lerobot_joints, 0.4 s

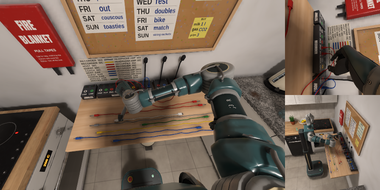R joints 84 27 -110 117 7 -72 53, 551 32 1054, 63 -29 -72, 60 77 21, 8, tips 15 31 125, 15 63 125, 7 44 74, -10 40 66, -21 39 60. Torso joints 826. Base. Head -7 52. Camera 129 -12 1540, 62 -7 -78, -12 -99 0
{"j1.pos": 83.5, "j2.pos": 27.2, "j3.pos": -109.7, "j4.pos": 116.8, "j5.pos": 7.1, "j6.pos": -71.7, "j7.pos": 53.2, "grip.pos": 8, "thumb_x.pos": 15.0, "thumb_y.pos": 30.7, "thumb_z.pos": 124.7, "index_x.pos": 15.5, "index_y.pos": 63.2, "index_z.pos": 125.0, "middle_x.pos": 6.7, "middle_y.pos": 43.6, "middle_z.pos": 74.3, "ring_x.pos": -10.1, "ring_y.pos": 40.0, "ring_z.pos": 66.0, "little_x.pos": -21.2, "little_y.pos": 39.0, "little_z.pos": 59.5, "t1.pos": 825.6, "forward.pos": 0.0, "left.pos": 0.0, "turn_left.pos": 0.0, "pan.pos": -6.9, "tilt.pos": 51.6}

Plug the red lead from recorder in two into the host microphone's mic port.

{"j1.pos": 84.1, "j2.pos": 40.8, "j3.pos": -108.7, "j4.pos": 123.7, "j5.pos": 11.4, "j6.pos": -75.0, "j7.pos": 55.9, "grip.pos": 8, "thumb_x.pos": 15.2, "thumb_y.pos": 30.6, "thumb_z.pos": 124.7, "index_x.pos": 15.0, "index_y.pos": 63.9, "index_z.pos": 125.0, "middle_x.pos": 6.6, "middle_y.pos": 43.7, "middle_z.pos": 74.0, "ring_x.pos": -10.2, "ring_y.pos": 40.2, "ring_z.pos": 65.4, "little_x.pos": -21.2, "little_y.pos": 39.3, "little_z.pos": 59.3, "t1.pos": 827.1, "forward.pos": 0.0, "left.pos": -0.1, "turn_left.pos": 0.0, "pan.pos": -6.9, "tilt.pos": 51.6}
